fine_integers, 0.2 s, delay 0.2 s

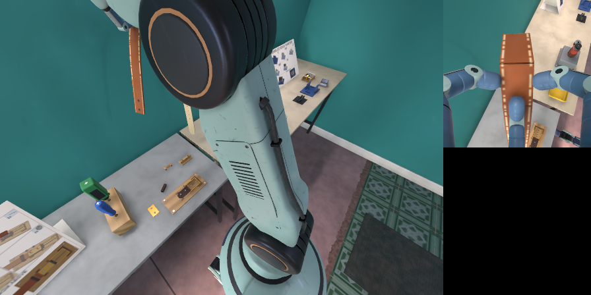R 558 -97 661, 31 -71 -63, -92 -6 -39, 27, tips 0 -27 133, 23 14 134, -10 5 126. Base. Head -47 50. Camera 21 154 767, 44 -47 -77, -73 -69 0
55781,-9700,66063,17400,-19515,11878,2734,0,-2740,13340,2294,1381,13376,-952,518,12617,0,0,0,-8152,8764

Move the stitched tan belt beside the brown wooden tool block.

55713,-9686,66161,17386,-19503,11905,1248,0,-1743,12745,1583,86,12675,-962,565,12698,52,1272,0,-8152,8764
